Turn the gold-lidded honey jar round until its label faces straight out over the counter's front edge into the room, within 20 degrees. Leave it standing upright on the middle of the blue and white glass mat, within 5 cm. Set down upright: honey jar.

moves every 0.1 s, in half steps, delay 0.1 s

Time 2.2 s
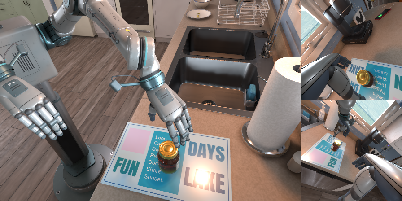C543 R425592335500600500585500447093t515490622i521603619m504605623r487605619l472601598e317534340 L502608333500600504438496579093t515510622i521397619m504395623r487394619l472398598e440546421

L507496497496498500500
hold
hold
hold
L499516497500510500500t500498500r500503500l500502501
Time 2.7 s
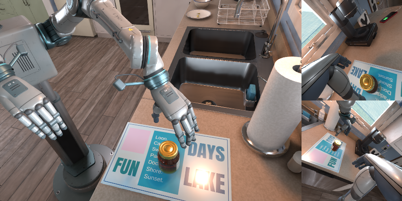C543 R425593335500600500585500447093t515490622i521603619m504605623r487605619l472601598e317534340 L505606331500600500436500577093t515510622i521397619m504395623r487394619l472398598e442547422

L499532497500520500500t500492501i500504501m500502500
L501546498500528500500t500498500i500502501m500503500
L501554498500534500500t500491502i500505502m500503501
L500562500499538502500t500502499i500499500m500501500
L500560500499538502500i500499500
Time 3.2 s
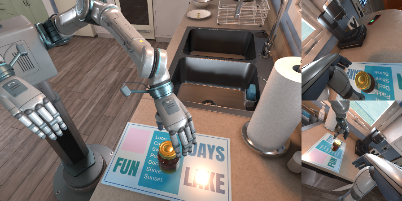C543 R425593335500600500585500447093t515490622i521603619m504605623r487605619l472601598e317534340 L505617331500600500456500590089t515503623i521400620m504398623r488397619l472400599e447554423

L500558500500538500500
L500556500500538500500
L500548500499532502500t500501500
L500538500499524502500
L498528499500518500500
